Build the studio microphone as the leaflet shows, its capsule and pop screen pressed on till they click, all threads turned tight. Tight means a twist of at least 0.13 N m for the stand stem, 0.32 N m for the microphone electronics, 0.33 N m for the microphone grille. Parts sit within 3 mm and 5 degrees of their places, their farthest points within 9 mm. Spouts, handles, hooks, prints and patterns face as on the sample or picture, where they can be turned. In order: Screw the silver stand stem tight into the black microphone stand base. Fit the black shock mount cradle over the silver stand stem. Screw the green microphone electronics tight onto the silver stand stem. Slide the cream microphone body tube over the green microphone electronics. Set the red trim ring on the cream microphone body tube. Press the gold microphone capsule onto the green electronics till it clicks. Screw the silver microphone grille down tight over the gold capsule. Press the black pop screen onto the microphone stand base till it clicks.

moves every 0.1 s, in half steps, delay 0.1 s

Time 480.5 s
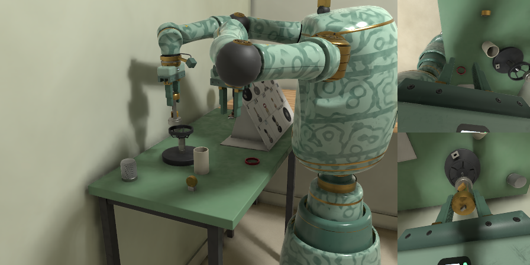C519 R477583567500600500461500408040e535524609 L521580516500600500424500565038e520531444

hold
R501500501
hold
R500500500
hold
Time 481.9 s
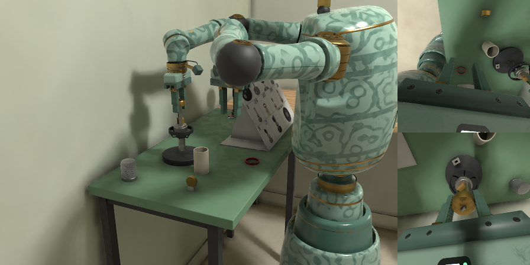C519 R482588565500600501460501408040e535526612 L521580515500600500424500565038e520531444

R501508501
R500508500
R500508500
R500506500
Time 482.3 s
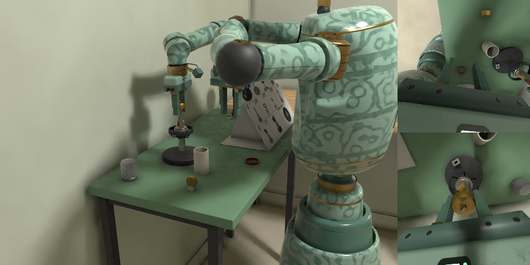C519 R482590565500600500459500409040e535527612 L521580515500600500424500565038e520531444

R500506500
hold
R501502501
hold
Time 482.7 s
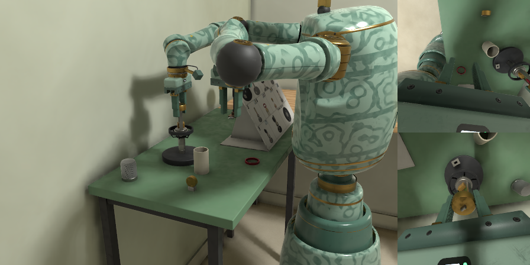C519 R482592565500600501459501409040e535528612 L522580515500600500424500565038e520531444

hold
R501502501500542500500
R501502501500586500500e498514504
R501502501500602503500
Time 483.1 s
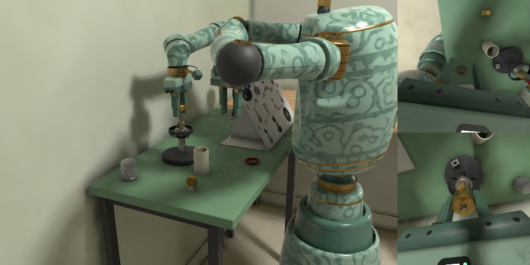C519 R482592565500600501448501414040e535528612 L522580515500600500424500565038e520531444

R501502501500604503500
R500502500499602501500
R500502500499602501500
R500502500499604501500
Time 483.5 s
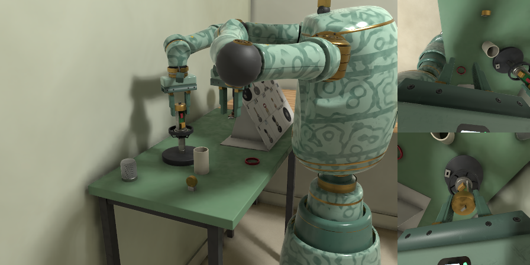C519 R483592565500600501403500474040e535530613 L522580515500600500424500565038e520531444

R500502500500604503500
R500502500500602503500
R499502501500604503500
R499502501501604501500
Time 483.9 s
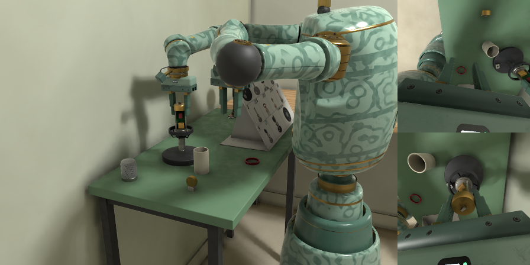C519 R483592565500600501413500550040e534532613 L522580515500600500424500565038e520531444

R499502501501604501500e499518501
R499502501501604501500
R499502501501604501500
R499502501503602503500
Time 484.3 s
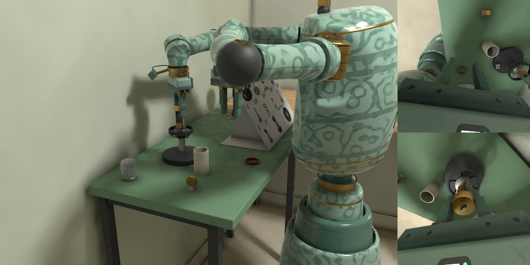C519 R483592564501600500474500596040e534535614 L522580515500600500424500565038e520531444

R499502501501602501500
R500502503501604501500
R500502503503604500500
R500502503503604500500
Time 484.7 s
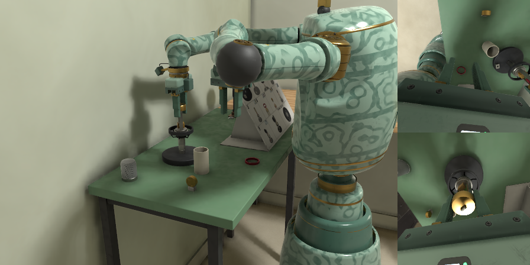C519 R483592564499600500549500587040e534537614 L522580515500600500424500565038e520531444

R500502503503604500500e500520494
R500502503501602499500
R500502503500604500500
R501502501500604500500
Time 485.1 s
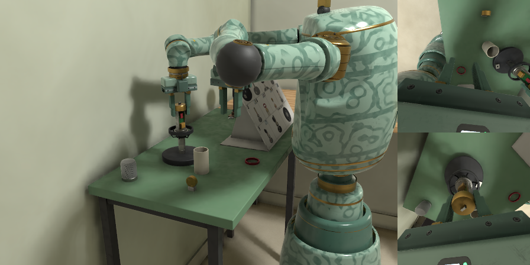C519 R483592564499600501596501528040e534540614 L521580515500600500424500565038e520531444

R500502503499604499500
R500502503499604499500
R501502501500604500500
R501502501500602500500
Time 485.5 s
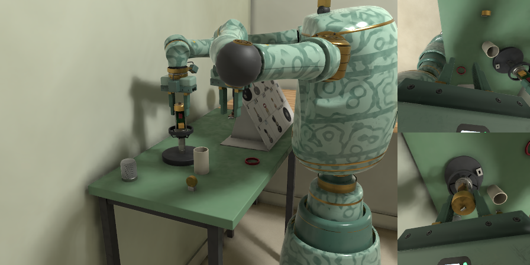C519 R482592564500600501588501452040e534543613 L521580515500600500424500565038e520531444

R503502503499596501500
R503502503499560501500
R501502501500522500500
hold
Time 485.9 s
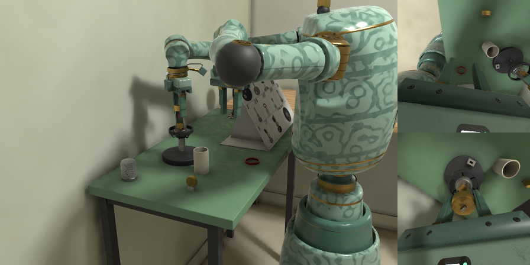C519 R482592564499600501542501409040e535546613 L521580515500600500424500565038e520531444

hold
R501504501500500500513
hold
hold
